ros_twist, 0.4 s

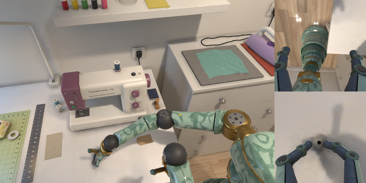R 629 -253 18, 55 -1 -84, -1 -100 0, 15, tips 0 -17 95, 0 9 93. L 354 -53 222, 0 0 -100, 0 -100 0, 83, tips 0 50 96, 0 -49 97. Camera 508 168 922, -13 -67 -73, -98 19 0

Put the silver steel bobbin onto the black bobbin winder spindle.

right_twist: {linear: {x: 0.003, y: 0.002, z: -0.010}, angular: {x: 0.00, y: 0.00, z: 0.00}}
right_gripper: {position: 0.042}
right_thumb: {thumb_x: 0.000, thumb_y: -0.037, thumb_z: 0.012}
right_index: {index_x: 0.000, index_y: 0.075, index_z: 0.022}
left_twist: {linear: {x: -0.002, y: 0.002, z: 0.001}, angular: {x: 0.00, y: 0.00, z: 0.00}}
left_gripper: {position: 0.083}
left_thumb: {thumb_x: 0.000, thumb_y: 0.000, thumb_z: 0.000}
left_index: {index_x: 0.000, index_y: 0.000, index_z: 0.000}
